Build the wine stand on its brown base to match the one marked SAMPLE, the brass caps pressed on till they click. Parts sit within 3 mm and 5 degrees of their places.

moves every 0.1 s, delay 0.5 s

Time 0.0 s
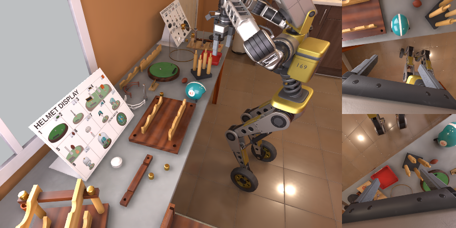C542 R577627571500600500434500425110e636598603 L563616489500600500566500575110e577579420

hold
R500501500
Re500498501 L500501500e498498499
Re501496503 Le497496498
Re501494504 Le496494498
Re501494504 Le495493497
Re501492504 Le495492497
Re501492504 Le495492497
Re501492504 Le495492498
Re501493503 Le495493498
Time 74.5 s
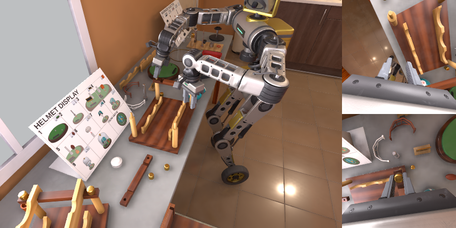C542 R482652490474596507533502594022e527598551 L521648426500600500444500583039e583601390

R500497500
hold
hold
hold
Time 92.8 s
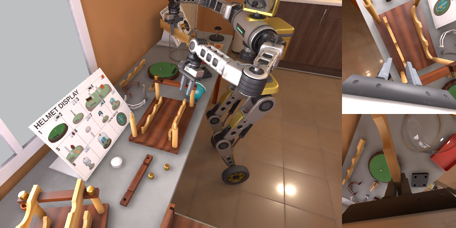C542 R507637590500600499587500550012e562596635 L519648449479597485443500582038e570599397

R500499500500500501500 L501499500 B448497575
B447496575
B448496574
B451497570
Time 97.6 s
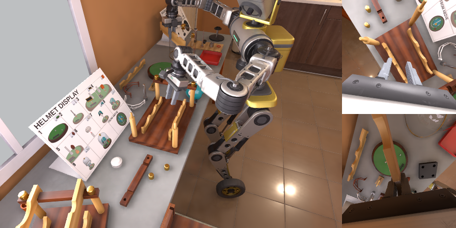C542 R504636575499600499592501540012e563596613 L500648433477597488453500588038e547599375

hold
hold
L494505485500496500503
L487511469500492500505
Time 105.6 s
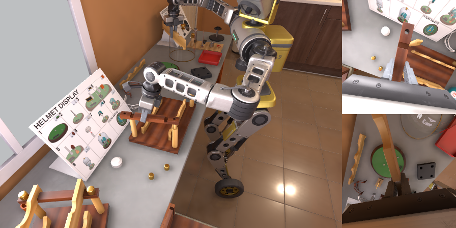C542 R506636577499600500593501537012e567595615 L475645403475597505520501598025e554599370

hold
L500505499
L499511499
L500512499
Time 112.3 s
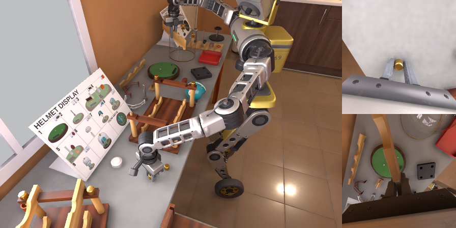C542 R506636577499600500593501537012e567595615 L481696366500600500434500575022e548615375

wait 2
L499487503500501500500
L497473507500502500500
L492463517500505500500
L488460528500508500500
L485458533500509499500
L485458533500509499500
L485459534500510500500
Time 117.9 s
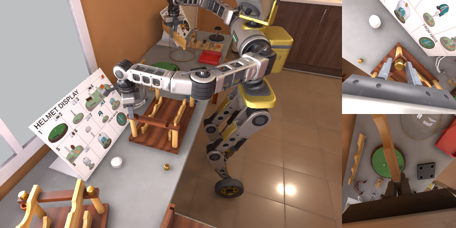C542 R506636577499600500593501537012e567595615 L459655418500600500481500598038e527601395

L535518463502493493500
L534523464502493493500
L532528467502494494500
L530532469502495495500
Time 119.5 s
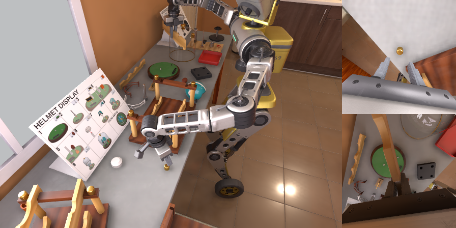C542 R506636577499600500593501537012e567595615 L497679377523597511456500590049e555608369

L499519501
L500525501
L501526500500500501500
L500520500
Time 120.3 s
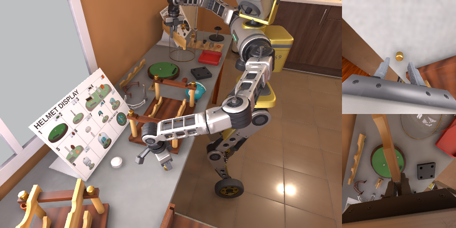C542 R506636577499600500593501537012e567595615 L497688377523597511456500590049e552610371

hold
hold
L500500500500500500460
L500500500500500500460
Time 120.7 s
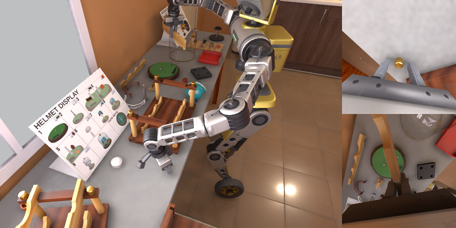C542 R506636577499600500593501537012e567595615 L497694377523597511456500590049e551613372

L500500500500500500460
hold
hold
hold
hold
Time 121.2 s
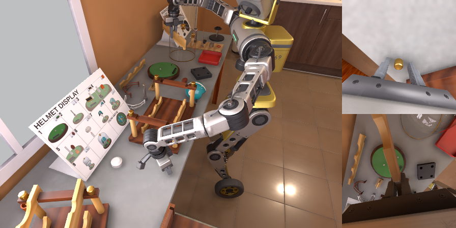C542 R506636577499600500593501537012e567595615 L497695377523597511456500590041e551614372

hold
L500485500
L500470500500501500500
L500461499500505500500
L500459499500509500500
L500458499500511499500
L501457500500511499500
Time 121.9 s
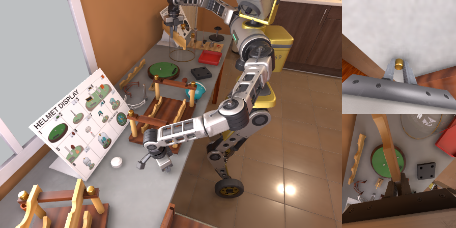C542 R506636577499600500593501537012e567595615 L497695377523597511456500590022e551614373

L502457502500511500500
L503459505500511500500
L505461514500512499500
L507464523500512499500
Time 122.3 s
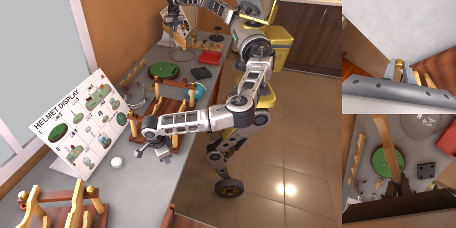C542 R506636577499600500593501537012e567595615 L497678377523597509465500594022e554608370

L510469532500513500500
Re500501500 L513476539500513500500e500491500
L514481541500512499500
L513486539501510499500
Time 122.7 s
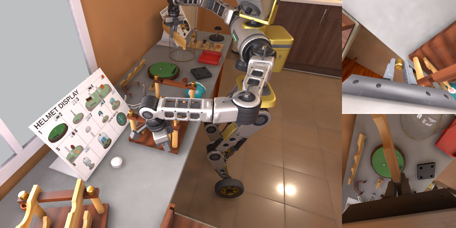C542 R506636577499600500593501537012e567595615 L498660378524597505481500598022e556603368

L508497526
L504508512
L501509504
L500504501
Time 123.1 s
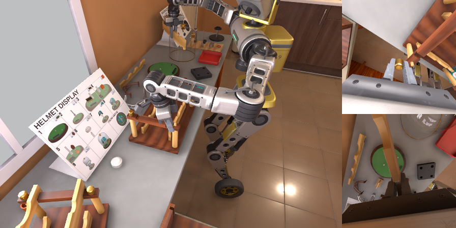C542 R506636577499600500593501537012e567595615 L503647393525597499500501600022e557600368

hold
hold
L500505499
L501510499
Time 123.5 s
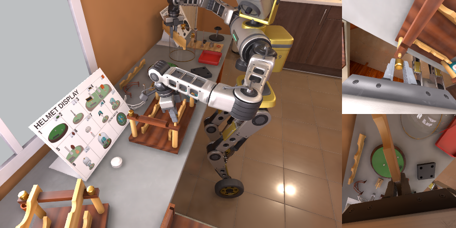C542 R506636577499600500593501537012e567595615 L506647402526597498507500600022e555599369

L501511499
L500510500
L500509500
L500507500
hold
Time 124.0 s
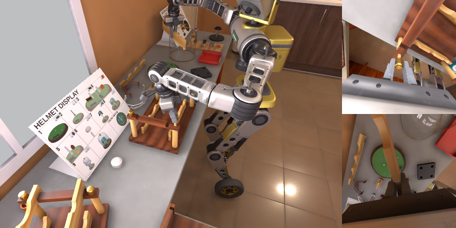C542 R506636577499600500593501537012e567595615 L506648402525597499507500600022e555599369

L500501500
hold
hold
L500503500
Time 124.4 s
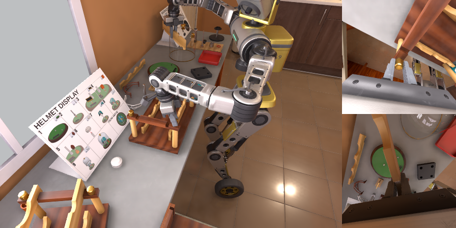C542 R506636577499600500593501537012e567595615 L506653402526597499506500600022e556601369

L500506500
L500507500
L500507500
hold
hold
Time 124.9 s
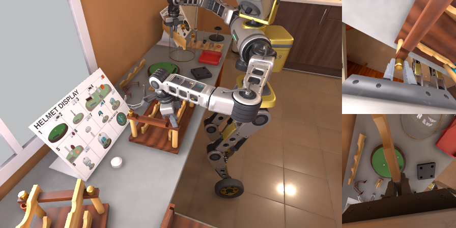C542 R506636577499600500593501537012e567595615 L506654402526597499507500600022e556601369

L500504499
L500502499
L500499499
L501497500
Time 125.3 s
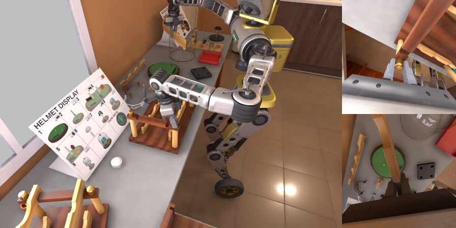C542 R506636578499600500593501537012e567595615 L506655402525597498506500600022e555601369

hold
R500499500 L500498500
hold
hold
L500501500
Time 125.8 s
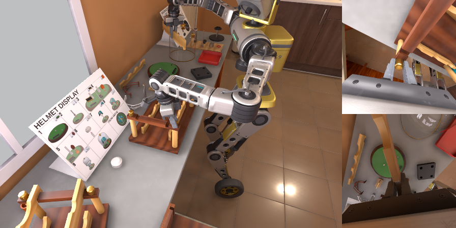C542 R506636577499600500593501537012e567595615 L506655402526597499507500600022e555601369

L500504500500500500516
hold
hold
hold
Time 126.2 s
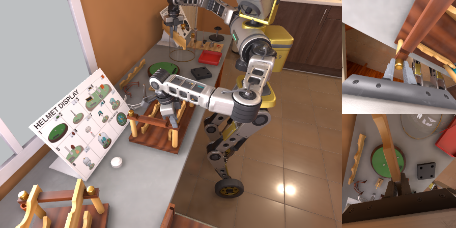C542 R506636577499600500593501537012e567595615 L506654402526597499506500600022e556601368

L501498500
L502489501
L505480503
L518484511
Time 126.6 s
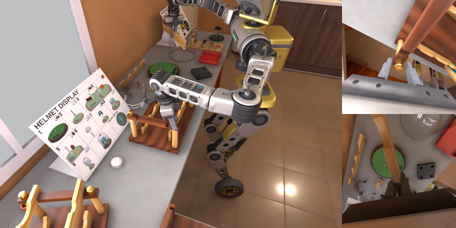C542 R506636577499600500593501537012e567595615 L506655402525597499506500600038e556601369

L532493519
L533498520
L526499516500500500500
L514500509
hold
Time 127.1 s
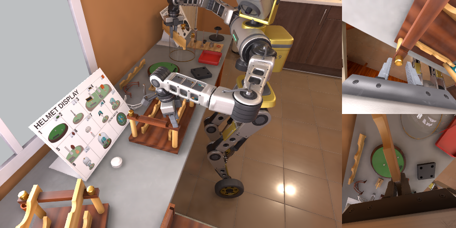C542 R506636577499600500593501537012e567595615 L507651403525597499507500600038e556600368

hold
hold
B500500503
B498500512
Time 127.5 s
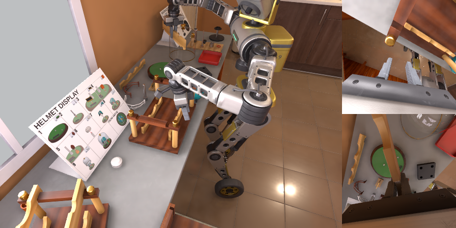C542 R506636577499600500593501537012e567595615 L520649410525597498507500600038e562600366

B497500525
R500499499 L501500499 B495500537
L501500499 B494500549
R500499499 L501500499 B493500558
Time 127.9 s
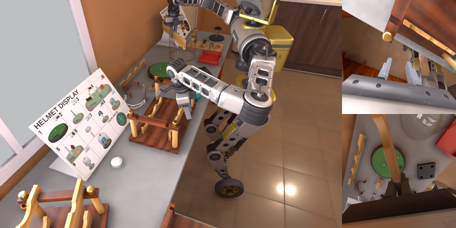C542 R506636577499600500593501537012e567595615 L521649411525597498507500600038e562600366

R500499499 B492499566
B491499572
B490499576
B490499577
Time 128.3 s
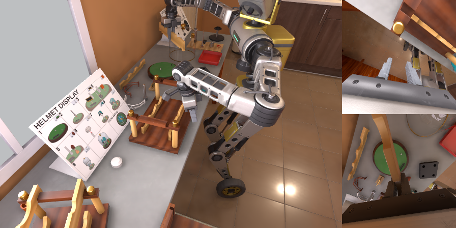C542 R501636571499600499590501544012e559595612 L527649405525597500500500600038e572600363

B491499575
R500500500 B492500572
L500500500 B492500566
B493500558
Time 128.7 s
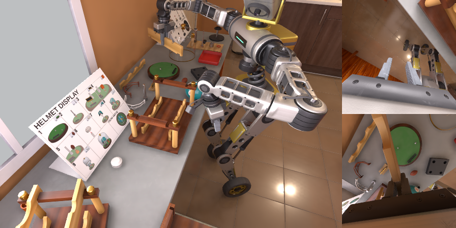C542 R491636549499600499580501560012e540595601 L549649392525597505481500598038e601600359

B494499549
B495500538
R500500501 L499500500 B497500525
L499500500 B499500512
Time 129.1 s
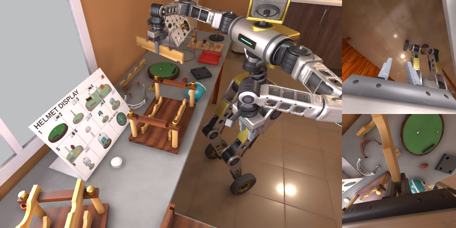C542 R485636522500600499564501576012e520595584 L576649382523597510459500591038e634600362

R500499501
hold
R500499501 L500500500
L500500500
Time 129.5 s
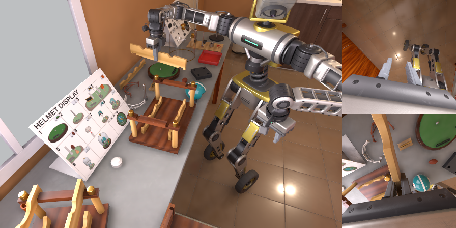C542 R484636504500600499552501585012e510595570 L596649379521597514446500584038e656600368

hold
hold
R505500490500495500500
R509501480501490500500
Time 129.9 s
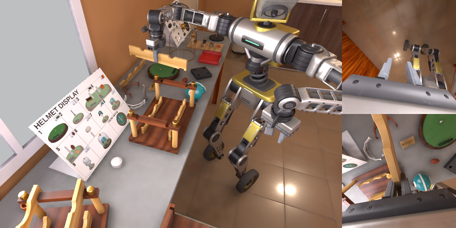C542 R484636501500600499550501586012e509595568 L598649379521597514444500583038e658600369

R511501476501486500500
R510501478500483500500
R509501479500482500500
R509502479500482500500
R509502479500482500500
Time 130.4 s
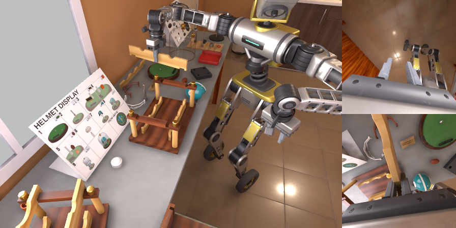C542 R484636500500600499548501588012e508595567 L598649379521597514444500583038e658600369

R510501479500482500500
R510501479500482500500
R509501479500482500500
R509501479499482500500
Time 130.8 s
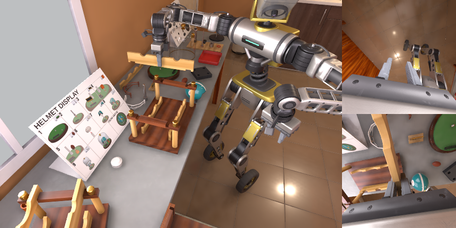C542 R489637490500600500526500597012e505595560 L598649379521597514444500583038e658600369

R509501479499482500500
R509501479500482500500
R510501478500482500500
R510501478500482500500e498495480
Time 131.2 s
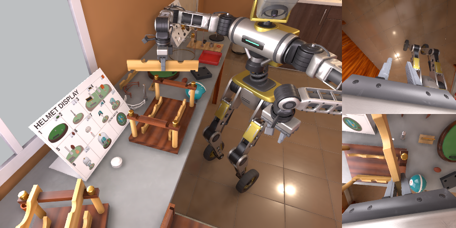C542 R493638481500600500499500600012e502595552 L598649379521597514444500583038e658600369

R509501479500482500500e499495480
R509501479500482500500e499498479
R509501479500482500500
R509501479499482500500
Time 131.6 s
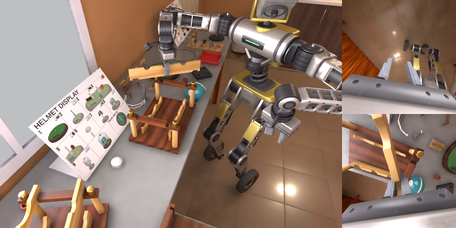C542 R497638472500600500471500596012e500595543 L598649379521597514444500583038e658600369

R509501479499483500500
R510501479500483500500
R510501479500482500500
R509501479500482500500
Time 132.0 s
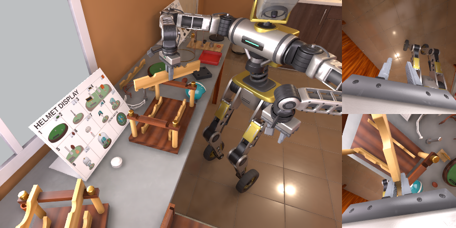C542 R501639463500600500446500584012e499594534 L598649379521597514444500583038e658601369

R509502480500482500500
R509504481500482500500
R508507482499484500500
R506510486499488500500
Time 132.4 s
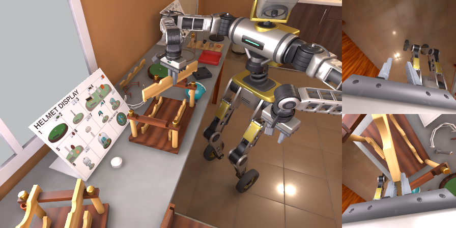C542 R504640453500600500426500567012e499594525 L598649379521597514444500583038e658600369

R503513491500493500500
R502516496500497500500
R501517499
R500511500
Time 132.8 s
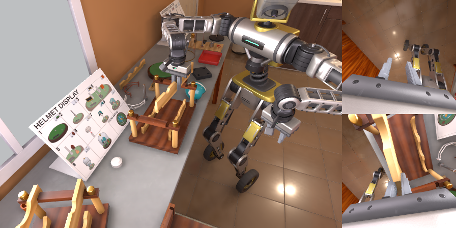C542 R508641445500600500410500544012e501594516 L598649379521597514444500583038e658600369

R500503500500500500500
hold
R500499500
R500500500
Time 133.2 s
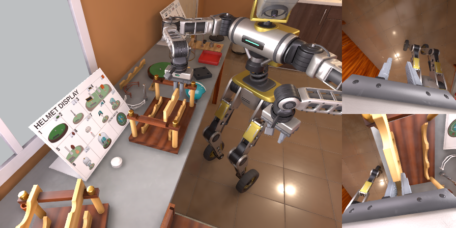C542 R510646440500600500406500533012e501597512 L598649379521597514444500583038e658600369

R500505501500499500500
R501510503
R500511502
R500510501
R500509500
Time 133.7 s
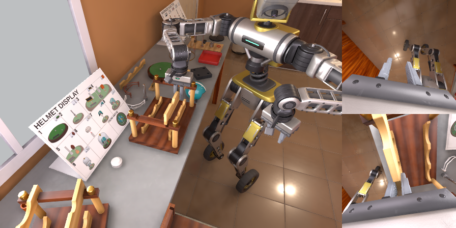C542 R510649440500600500406500533012e501599512 L598649379521597514444500583038e658600369

R500508500
R500507500
R500507500
hold
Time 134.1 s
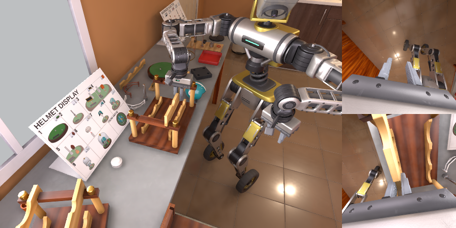C542 R510653441500600500405500532012e501600512 L598649379521597514444500583038e658600369

hold
hold
R500499500
R500496500
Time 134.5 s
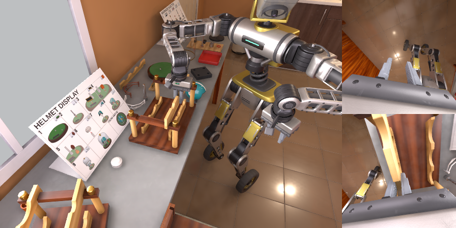C542 R510656441500600500405500532012e501602512 L598649379521597514444500583038e658600369

R501496499
R501497499499500500500
hold
R500499500499500500500
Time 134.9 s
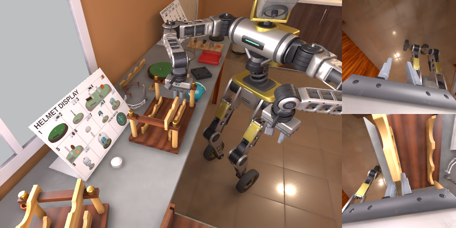C542 R510657441501600501405500532012e501602512 L598649379521597514444500583038e658600369

R500501500
R501503500
R500504500
R500504500
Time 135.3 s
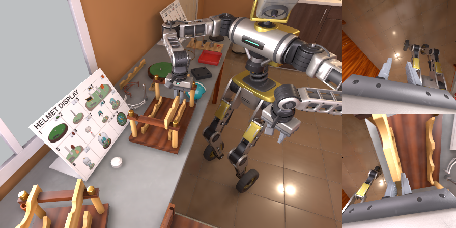C542 R511656441500600500405500532012e501602512 L598649379521597514444500583038e658600369

hold
hold
hold
R500501500
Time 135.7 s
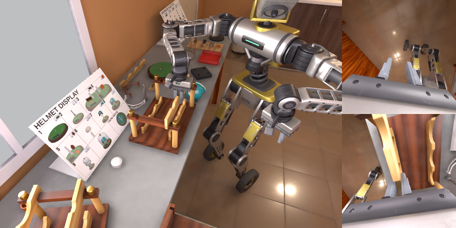C542 R511656441500600499405501532012e501602513 L598649379521597514444500583038e658600369

R500502500500500501515
hold
hold
hold
R500498500
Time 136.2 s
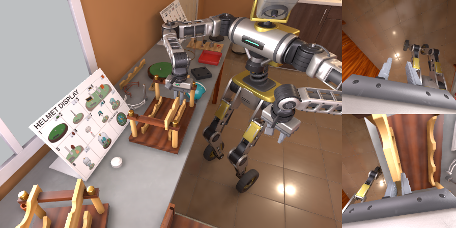C542 R511658441500600499405501532012e501603513 L598649379521597514444500583038e658600369

R500486500
R500472501500500500503
R496464507500500500503
R490463516500500500504
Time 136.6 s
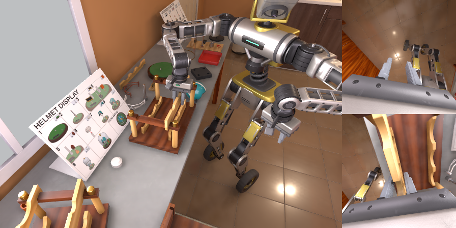C542 R511658441499600499405500532027e501603513 L598649379521597514444500583038e658600369

R482472529
R476483540500500499504
R472490546
R471491547
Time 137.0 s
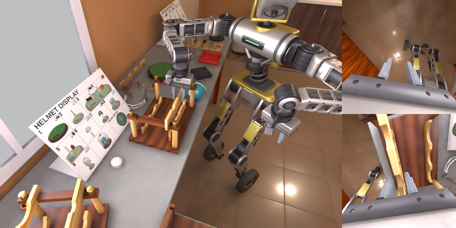C542 R510650441499600499405500532030e501600513 L598649379521597514444500583038e658600369

R471493546
R472495546
R472498547501501501500
R471500547e509499538
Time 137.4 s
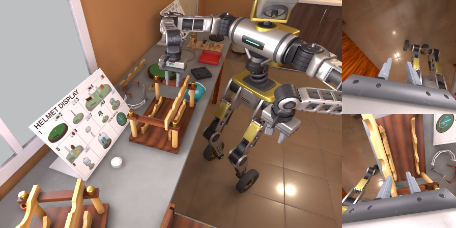C542 R502640455500600498405500532038e499595525 L598649379521597514444500583038e658600369

R471502546
R471504546
R471508546
R472510546
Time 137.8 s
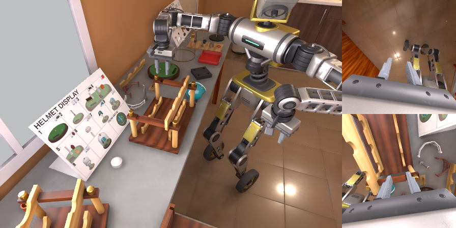C542 R490637475500600498405500532038e500595544 L598649379521597514444500583038e658600369

R472512545501501500500
R473515545
R473518544
R473520544
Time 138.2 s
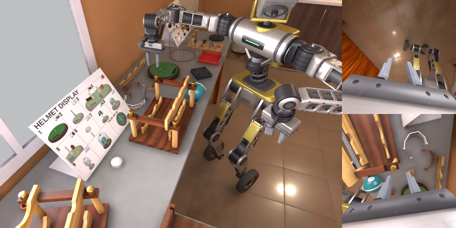C542 R478638495499600499406500533038e505596560 L598649379521597514444500583038e658600369

R474522543
R474523542
R474524541
R475526541500501500500
